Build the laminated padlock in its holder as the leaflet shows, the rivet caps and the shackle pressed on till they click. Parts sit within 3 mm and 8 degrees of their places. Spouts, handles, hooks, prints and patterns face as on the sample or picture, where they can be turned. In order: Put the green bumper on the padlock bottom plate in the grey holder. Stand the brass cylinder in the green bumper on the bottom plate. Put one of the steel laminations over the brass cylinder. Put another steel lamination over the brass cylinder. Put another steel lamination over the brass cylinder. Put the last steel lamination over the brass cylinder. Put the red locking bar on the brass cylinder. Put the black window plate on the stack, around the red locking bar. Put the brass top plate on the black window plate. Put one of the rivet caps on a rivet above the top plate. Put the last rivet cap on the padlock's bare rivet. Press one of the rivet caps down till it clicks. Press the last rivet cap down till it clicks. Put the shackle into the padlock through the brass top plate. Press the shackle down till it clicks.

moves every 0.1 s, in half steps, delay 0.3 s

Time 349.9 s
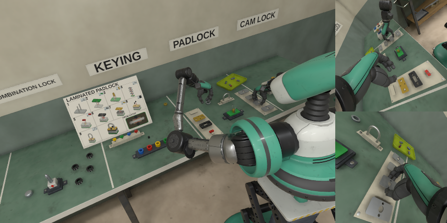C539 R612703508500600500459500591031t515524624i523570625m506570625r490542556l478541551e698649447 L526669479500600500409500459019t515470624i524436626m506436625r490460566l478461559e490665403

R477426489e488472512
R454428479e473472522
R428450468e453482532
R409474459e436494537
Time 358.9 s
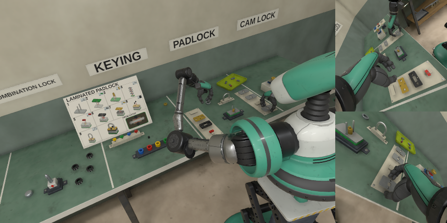C539 R619703492500600500459500591046t515517624i524577625m507578625r490540566l479539559e709647437 L526669479500600500409500459019t515470624i524436626m506436625r490460566l478461559e490665403

Rt500504500i500498500m500499500r500500499
Rt501508498i499499499m500498498r500500497l500500498
Rt501515496i499496498m499496497
Ri499494499m499494498r500500497l500500497
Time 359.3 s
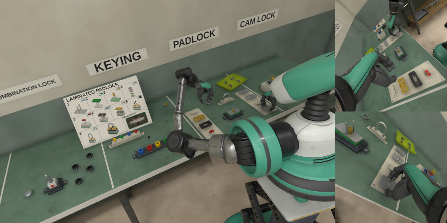C539 R619703492500600500459500591033t515522625i524570626m507570626r490540566l479539559e709647437 L526669479500600500409500459019t515470624i524436626m506436625r490460566l478461559e490665403

Rt501514497i499491499m499492498r500500497
Rm500491498r500500497l501500498
Rt501514497r500500497l501501498
Rr500500497l500501498
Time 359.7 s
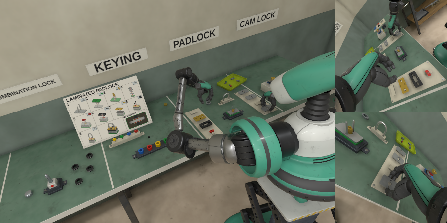C539 R619703492500600500459500591032t515525624i523572625m506572624r490540563l479540557e709647437 L526669479500600500409500459019t515470624i524436626m506436625r490460566l478461559e490665403

hold
R500492500t501516496m500493498r500501497l500500498
R500480498
R498460500l500501498
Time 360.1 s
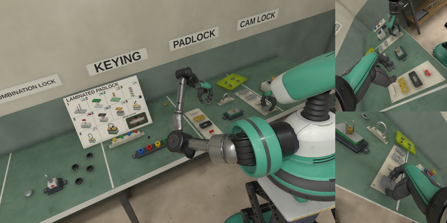C539 R619703492500600500459500591032t515524624i523570625m506570625r490540560l479540554e709647437 L526669479500600500409500459019t515470624i524436626m506436625r490460566l478461559e490665403

R496442499
R484430500r499501499l500501499
R466428497
R438444497e453484546
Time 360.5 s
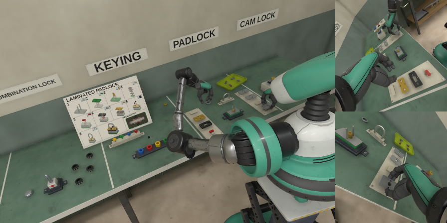C539 R619699492500600500459500591032t515524624i523571625m506570625r490541557l479541552e709646437 L527669479500600500409500459019t515470624i524436626m506436625r490460566l478461559e490665403

R416464496r500502499l500500499e435488558
R402484496 L500500500
R400494496
R402498494
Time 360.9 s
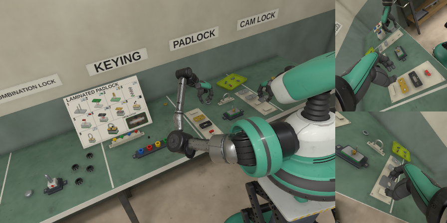C539 R612685492500600500459500591032t515524624i523571625m506571625r490542556l478542551e704643443 L527669479500600500409500459019t515470624i524436626m506436625r490460566l478461559e490665403

R406498495
R416498494502502500500e423496532
R430498496e432494523
R446502496e452498513
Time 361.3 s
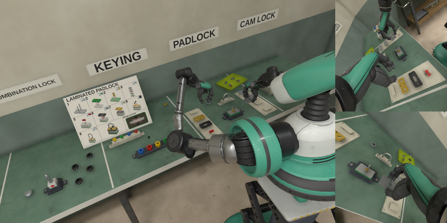C539 R591683491500600500459500591032t515524624i523571625m507571625r490543556l478542551e686643455 L527669479500600500409500459019t515470624i524436626m506436625r490460566l478461559e490665403

R460504498
R476508497
R490510497
R498506500
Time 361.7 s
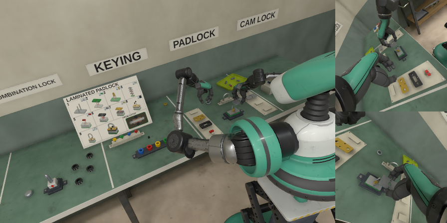C539 R575684490500600500460500591032t515524624i523571625m507571625r490543556l478542551e671643460 L527669479500600500409500459019t515470624i524436626m506436625r490460566l478461559e490665403

hold
hold
hold
hold
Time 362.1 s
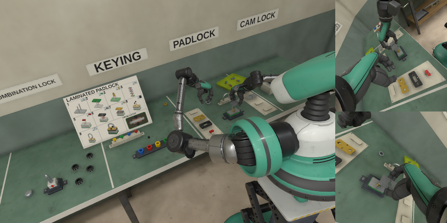C539 R573685490500600500460500591032t515524624i523571625m507571625r490543556l478542551e668643461 L527669479500600500409500459019t515470624i524436626m506436625r490460566l478461559e490665403

R495504495500500502500
R487508492499500504500
R483512490499498504500
R483512492
R489512492500500502500
R494510497
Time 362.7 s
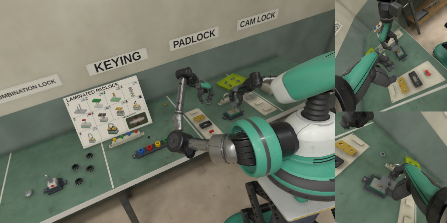C539 R571686490499600500460499591032t515524624i523571625m507571625r490543556l478542551e668644461 L527669479500600500409500459019t515470624i524436626m506436625r490460566l478461559e490665403

R498510498
R500510500
R500510498
R500510500
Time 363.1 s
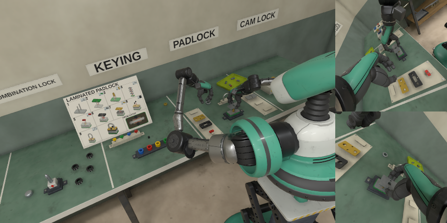C539 R569689488497600500459499591032t515524624i523571625m507571625r490543556l478542551e666646461 L527669479500600500409500459019t515470624i524436626m506436625r490460566l478461559e490665403

hold
hold
hold
R500504498
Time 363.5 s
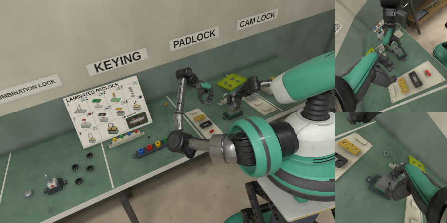C539 R568692488497600500459499591032t515524624i523571625m507571625r490543556l478542551e666647461 L527669479500600500409500459019t515470624i524436626m506436625r490460566l478461559e490665403

R502512498
R502518500
R500518500t500515496i500492498
R500518500
R500518498
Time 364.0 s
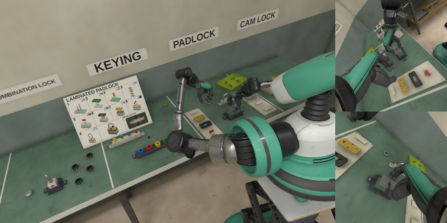C539 R568692488497600500459499591032t515524624i523571625m507571625r490543556l478542551e666648461 L527669479500600500409500459019t515470624i524436626m506436625r490460566l478461559e490665403

R500514500
R500510500t501512498i499495499m499495499
Rt500504500i500498500m500498500
Rt500499500i500501500m500501500
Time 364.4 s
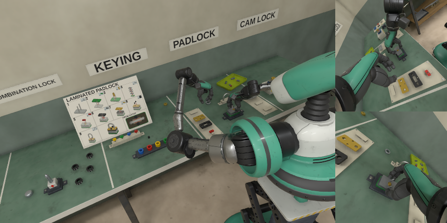C539 R569696488497600500459499591031t514524624i524570625m507571625r490543556l478542551e666650460 L527669479500600500409500459019t515470624i524436626m506436625r490460566l478461559e490665403

Rt500499500i500501500
Rt500499500i500502500m500502500
Rt500498500i500502500m500502500
Rt500496500i500504500m500504500
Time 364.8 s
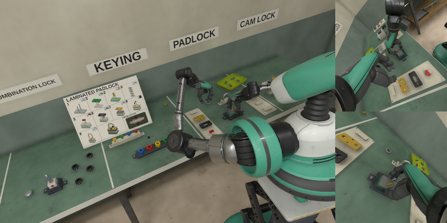C539 R569698488497600500459499591034t514523624i524571625m507571625r490543556l478542551e666651460 L527669479500600500409500459019t515470624i524436626m506436625r490460566l478461559e490665403

Rm500503500
Rt501497500r500499502l500499501
Rr500498506l501498505
Rr500498504l501499504
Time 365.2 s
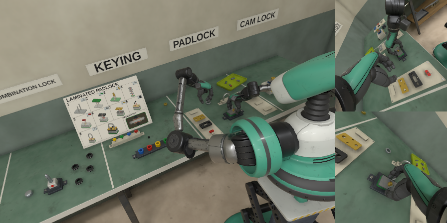C539 R569698488497600500459499591041t513520624i524574625m507575625r490543556l478542551e666651460 L527669479500600500409500459019t515470624i524436626m506436625r490460566l478461559e490665403

Rr500498507l501499506
Rr500499505
Rl500499504
Rr500500502l500500502
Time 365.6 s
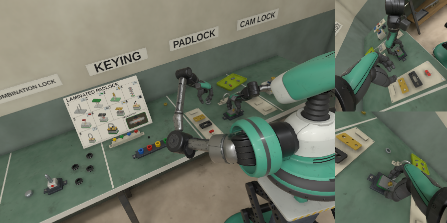C539 R569698488497600500459499591044t514518624i524576625m507576625r490541560l478540555e666651460 L527669479500600500409500459019t515470624i524436626m506436625r490460566l478461559e490665403

Rt501497500i500503500m500503500
R500490500e500488502
R500476500
R500454500t500499500
R504436503
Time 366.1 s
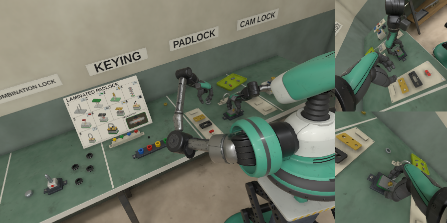C539 R569698488497600500459499591045t515517624i524576625m507577625r490540566l478539559e666651460 L527669479500600500409500459019t515470624i524436626m506436625r490460566l478461559e490665403

R522434519
R543444540
R562468561
R575490573500500498500e554490487
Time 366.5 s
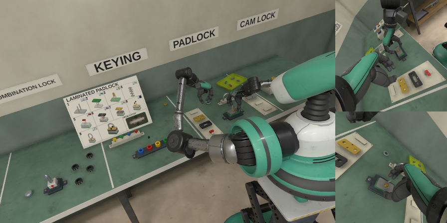C539 R569690489497600500459499591049t515515624i524579625m507579625r490540566l478539559e666646461 L527669479500600500409500459019t515470624i524436626m506436625r490460566l478461559e490665403

R580502578e553494485
R580502580e551496483
R578502578
R575506573500500498500
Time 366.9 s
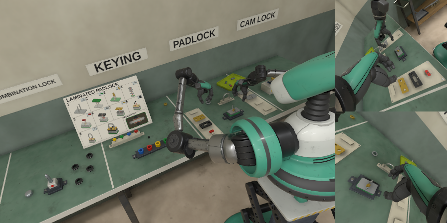C539 R581683500498600500459499591049t515515624i524579625m507579625r490540566l478539559e676643459 L527669479500600500409500459019t515470624i524436626m506436625r490460566l478461559e490665403

R564518562
R550532549
R530540530
R516542514500502498500
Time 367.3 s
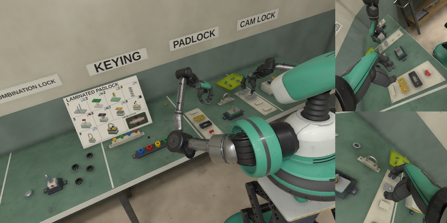C539 R597683516499600500459499591049t515515624i524579625m507579625r490540566l478539559e684643456 L527669479500600500409500459019t515470624i524436626m506436625r490460566l478461559e490665403

R505532505
R502520500
hold
R500502500
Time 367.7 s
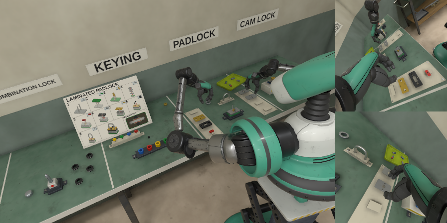C539 R604691524499600500459500591049t515515624i524579625m507579625r490540566l478539559e686646454 L527669479500600500409500459019t515470624i524436626m506436625r490460566l478461559e490665403

hold
hold
R500506500t500501500i500499500m500499500
R500514500500498500500t500506500i499497500m500497500r500500499
R500524500t500501500i500499500m500499500r500500501
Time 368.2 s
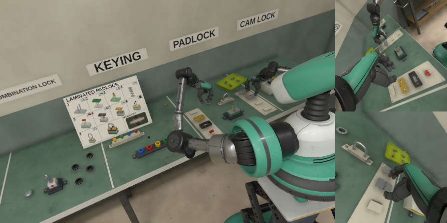C539 R605694524500600500460500592049t515515624i524579625m507579625r490540566l478539559e686647454 L527669479500600500409500459019t515470624i524436626m506436625r490460566l478461559e490665403

R500530502
R500530502r500500501e498504500
R500526500
R500516500
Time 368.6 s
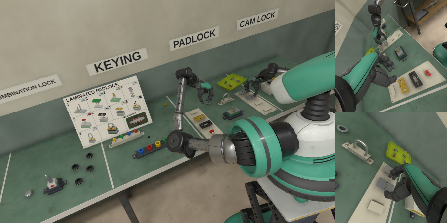C539 R605696524500600500459500591045t515518624i524577625m507577625r490540565l478539559e686648454 L527669479500600500409500459019t515470624i524436626m506436625r490460566l478461559e490665403

R500510498
R500504500
hold
hold
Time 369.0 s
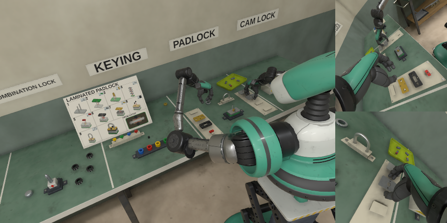C539 R605702524500600500459500591047t515516624i524577625m507578625r490540566l478539559e686650454 L527669479500600500409500459019t515470624i524436626m506436625r490460566l478461559e490665403

Rt500503500i500497500m500497500
Rt500509500i500491500m500491500
Rt500502500i500497500m500497500
Rt500506499i499497499m500497499r500500499l501500499
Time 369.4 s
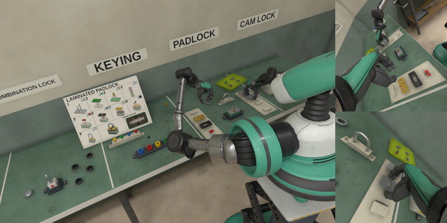C539 R605703524500600500459500591047t515516624i524577625m507578625r490540566l478539559e686650454 L527669479500600500409500459019t515470624i524436626m506436625r490460566l478461559e490665403

Rt501512498i499495499m500495499r500500497l501500497
Rt501519496i499491498m499491497
Rr500500497
Ri499491498m499492497r500500497l500500498
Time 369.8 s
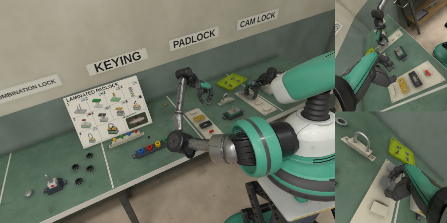C539 R604703524500600500459500591035t515522624i524572625m507572625r490540566l479539559e686650454 L527669479500600500409500459019t515470624i524436626m506436625r490460566l478461559e490665403

Rm500492498r500500497l500500498
Rr500500497l500501498
Rr500500497l501501498
hold
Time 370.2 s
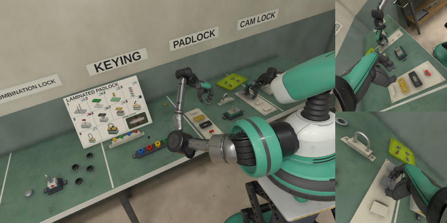C539 R604703524500600500459500591032t515524624i523570625m506570625r490540562l479539556e686650454 L527669479500600500409500459019t515470624i524436626m506436625r490460566l478461559e490665403

Rr500501497l500501498
R500496498
R500490498
R500478500r499501499l500501499
R500460500
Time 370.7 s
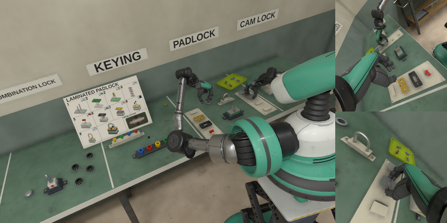C539 R604703524500600500459500591032t515524624i523570625m506570625r490540559l479541553e686650454 L527669479500600500409500459019t515470624i524436626m506436625r490460566l478461559e490665403

R498442498
R490430488r500502499l500500499
R475428474
R456444453
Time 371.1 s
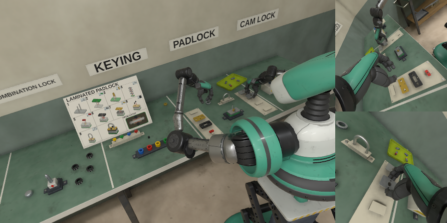C539 R604699524500600500459500591032t515524624i523570625m506570625r490541557l478542552e686648454 L527669479500600500409500459019t515470624i524436626m506436625r490460566l478461559e490665403

R442464437e480482511
R433484428e474488512
R431494428e466494513
R431498428e460498514
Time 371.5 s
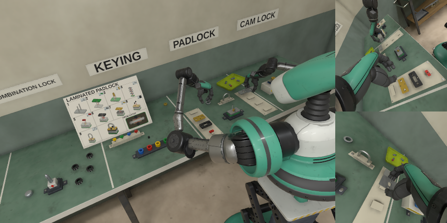C539 R601686521500600500459500591032t515524624i523570625m506570625r490543556l478542551e685644455 L527669479500600500409500459019t515470624i524436626m506436625r490460566l478461559e490665403

R435498430
R442500437500500500500
R451498447
R461502458
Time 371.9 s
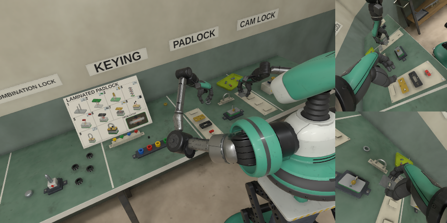C539 R585683504500600500459500591032t515524624i523570625m506570625r490543556l478542551e678642458 L527669479500600500409500459019t515470624i524436626m506436625r490460566l478461559e490665403

R472504470
R484508484
R493510493
hold
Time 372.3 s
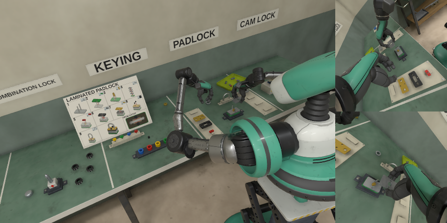C539 R576683494500600500459500591032t515524624i523570625m506570625r490543556l478542551e670643460 L527669479500600500409500459019t515470624i524436626m506436625r490460566l478461559e490665403

R500502498
hold
hold
hold
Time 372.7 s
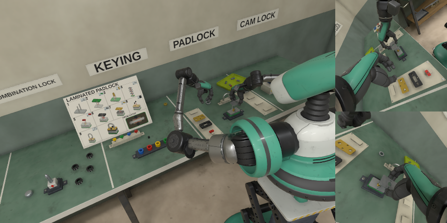C539 R572685490500600500459500591032t515524624i523570625m506570625r490543556l478542551e668644461 L527669479500600500409500459019t515470624i524436626m506436625r490460566l478461559e490665403

R494504497
R487508494
R481512489
R481512489500502498500
R489512492
R494510497
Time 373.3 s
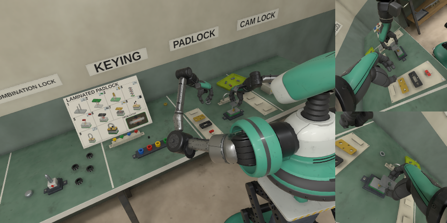C539 R572686490500600500459500591032t515524624i523570625m506570625r490543556l478542551e667645461 L527669479500600500409500459019t515470624i524436626m506436625r490460566l478461559e490665403

R500510500e502498500
R500510500
R500510500
R500508500
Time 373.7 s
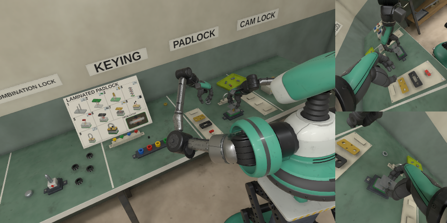C539 R569689488501600500460501592032t515524624i523570625m506570625r490543556l478542551e664646461 L527669479500600500409500459019t515470624i524436626m506436625r490460566l478461559e490665403

hold
hold
hold
R500508498
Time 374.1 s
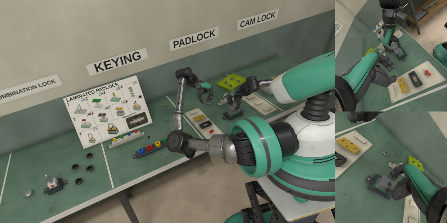C539 R568691488501600500460500592032t515524624i523570625m506570625r490543556l478542551e664646461 L527669479500600500409500459019t515470624i524436626m506436625r490460566l478461559e490665403

R500516498
R500522498
R500520500
R500516500
R500512500t501512497i500494499m500494498
